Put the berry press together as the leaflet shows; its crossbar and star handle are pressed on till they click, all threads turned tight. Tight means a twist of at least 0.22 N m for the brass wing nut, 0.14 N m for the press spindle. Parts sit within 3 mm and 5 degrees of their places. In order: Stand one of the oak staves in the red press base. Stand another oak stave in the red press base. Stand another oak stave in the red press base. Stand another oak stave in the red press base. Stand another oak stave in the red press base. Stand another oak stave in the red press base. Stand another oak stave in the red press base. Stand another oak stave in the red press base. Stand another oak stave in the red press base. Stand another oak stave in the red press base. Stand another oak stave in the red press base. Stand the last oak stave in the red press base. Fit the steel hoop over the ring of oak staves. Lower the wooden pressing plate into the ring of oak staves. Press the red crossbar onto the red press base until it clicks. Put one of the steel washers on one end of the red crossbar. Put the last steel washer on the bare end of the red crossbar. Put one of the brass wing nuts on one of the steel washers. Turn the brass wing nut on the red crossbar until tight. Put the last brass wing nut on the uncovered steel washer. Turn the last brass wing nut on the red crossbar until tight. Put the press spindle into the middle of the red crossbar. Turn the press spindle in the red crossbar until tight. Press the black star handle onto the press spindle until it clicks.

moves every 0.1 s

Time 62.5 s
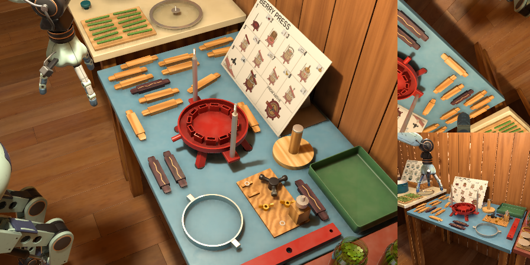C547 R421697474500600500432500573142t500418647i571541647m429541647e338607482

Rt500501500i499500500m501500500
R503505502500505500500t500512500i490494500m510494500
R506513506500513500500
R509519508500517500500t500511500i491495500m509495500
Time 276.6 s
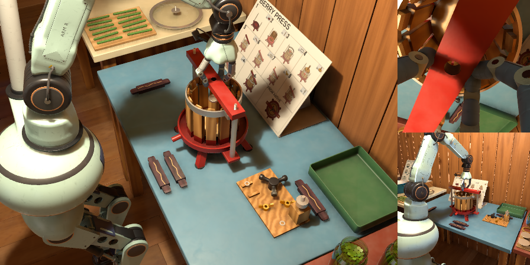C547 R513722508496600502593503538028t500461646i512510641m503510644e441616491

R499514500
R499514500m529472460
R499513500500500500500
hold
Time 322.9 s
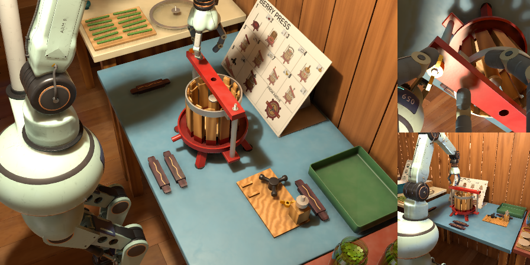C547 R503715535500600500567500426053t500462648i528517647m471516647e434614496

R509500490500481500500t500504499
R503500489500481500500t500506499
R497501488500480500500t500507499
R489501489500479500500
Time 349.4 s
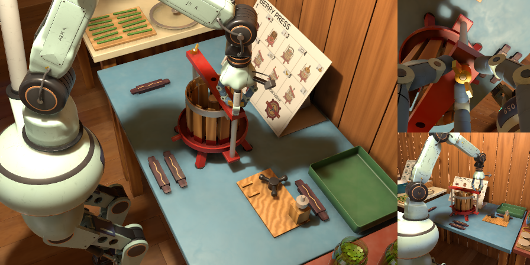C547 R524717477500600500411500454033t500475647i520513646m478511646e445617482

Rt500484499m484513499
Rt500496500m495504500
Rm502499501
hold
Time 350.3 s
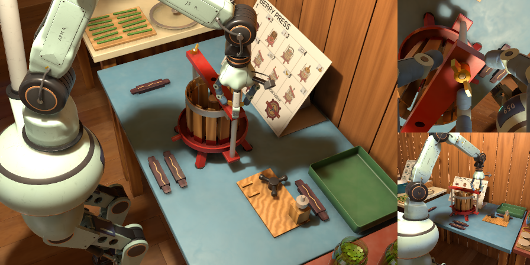C547 R523717477500600500411500454050t500467646i528517646m471517647e444617482

R496498499
R495497499
R495496498
R495496498
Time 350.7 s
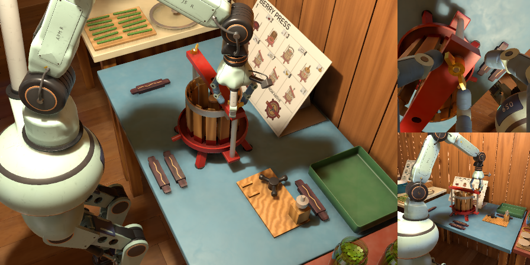C547 R522716476500600500411500454050t500467646i528517646m471517647e442616482

R496497497500499500500
R500499491500493500500
R503500484500487500500
R502500481500484500500
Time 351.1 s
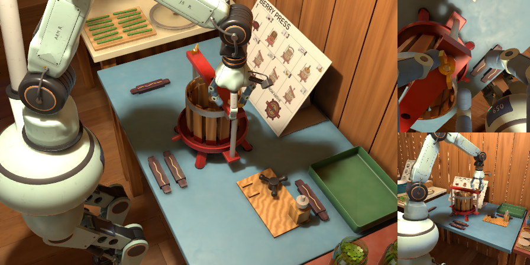C547 R521715472500600500417500445051t500466647i528517646m471517647e442616481

R498500482500483500500
R494500487499483500500
R490500492499483500500
R488500497500483500500t500504499
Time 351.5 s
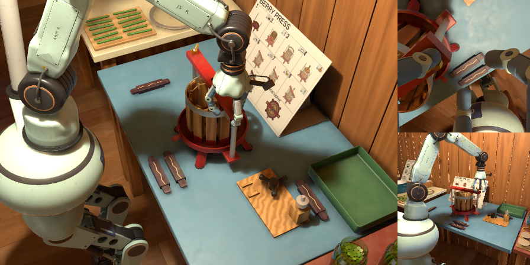C547 R520715467500600500431500427052t500464647i528517646m471517647e441615480

R489501502500483500500
R490501508500483500500
R495500511500483500500
R501500513500483500500
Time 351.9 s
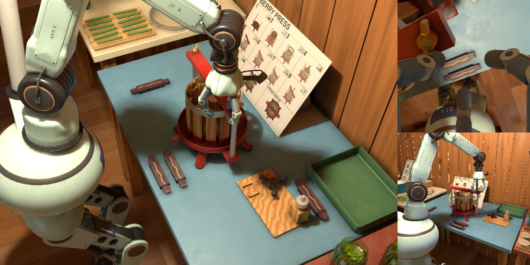C547 R516715468500600500455500411048t500470646i528517646m471517647e438614481

R507500513500483500500t500497501
R513501511500483500500
R517501507500483500500t500495501
R520501502500483500500t500494502
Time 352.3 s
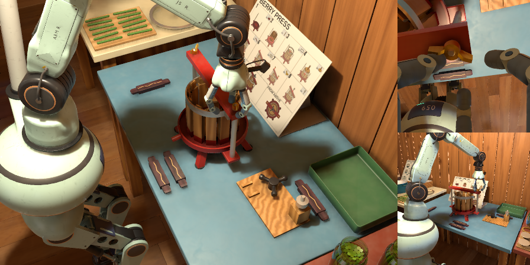C547 R520715473500600500480500402049t500470646i528517646m471517647e441615482

R522500498500483500500
R520500493500484500500t500496501
R516500489500484500500
R510500487500484500500t500501500
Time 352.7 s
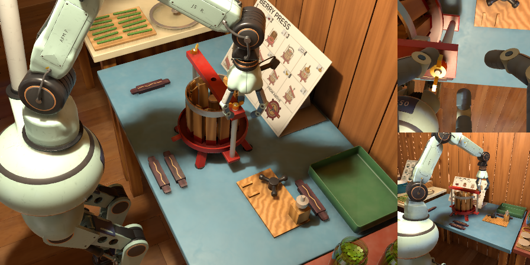C547 R528715470499600500505500400054t500462648i528517646m471517647e448619480

R505500487500484499500t500503499
R499501488500483499500t500505499
R494500490500483500500t500506499
R490500494499483500500t500506499
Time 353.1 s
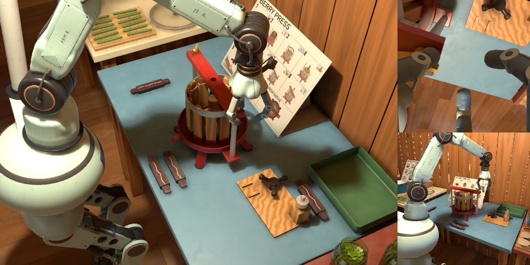C547 R530715466501600501527500404053t500463647i528517646m471517647e449619479

R486500498499483500500t500504499
R487500504500483500500
R491501510500483501500t500499500
R496501515500483501500t500497501
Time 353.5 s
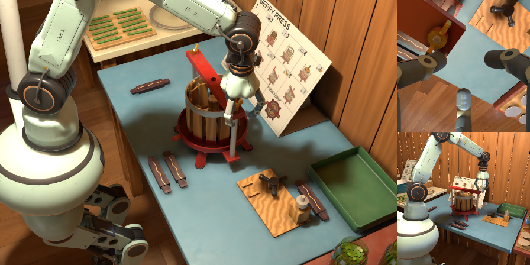C547 R525715467500600500554500416048t500471645i528517646m471517647e445617480

R501501517500483500500t500496501
R506500518500483500500t500495501
R511500517500483500500t500494501
R516501515500483500500t500495501
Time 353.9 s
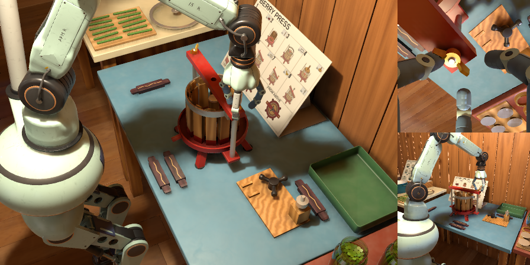C547 R527715474500600500574500433050t500468646i528517646m471517647e446618482

R518501511500484500500
R518500505500484499500
R516500498500483499500t500502500
R512500493500483500500t500503500
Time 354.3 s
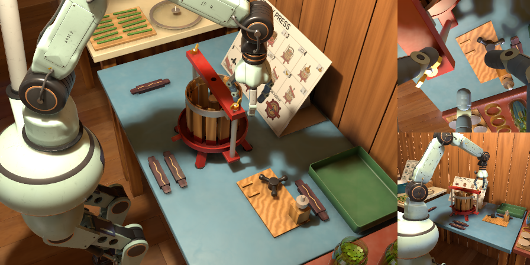C547 R534715477500600500589500454054t500462647i528517646m471517647e452621482

R508500490500484500500t500505499
R503500489500484500500t500506499
R496501487500483500500t500506499
R491500490500482500500
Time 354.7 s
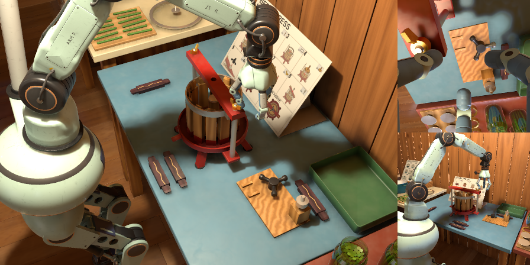C547 R536715474500600500597500474051t500467647i528517646m471517647e454622481

R488500494500483500500
R486501501500483500500t500498500
R486501508500483500500t500497501
R488501514500483500500t500495501
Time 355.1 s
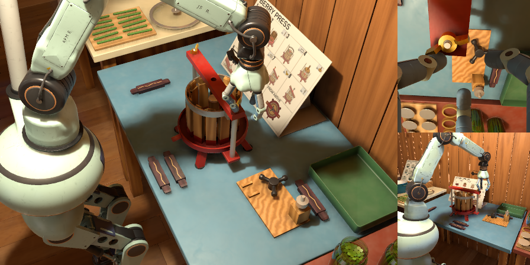C547 R530716473500600500600500503048t500471646i528517646m471517647e449620481

R490500517500483500500
R494500520500483500500t500494501
R499500521500484500500
R504500519500484500500
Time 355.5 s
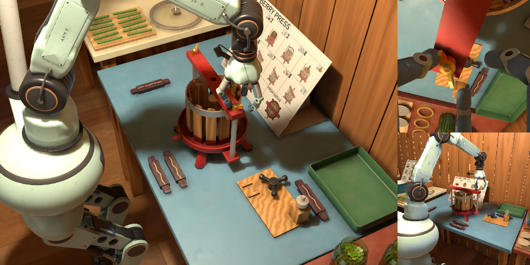C547 R527716481500600500596500529052t500464647i528517646m471517647e447618483

R508500515500484500500
R511500510500483500500t500502500
R512500505500484500500t500504499
R508500502500491500500t500506499
